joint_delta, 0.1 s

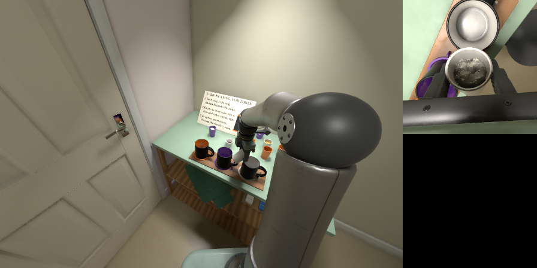R joints 10 13 2 112 -7 54 -97, 476 -80 160, 1 -10 -100, -100 -7 0, 52. Torso joints 424. Camera 18 147 667, 78 -2 -63, -3 -100 0

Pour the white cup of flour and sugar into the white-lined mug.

R528512501516553480463490
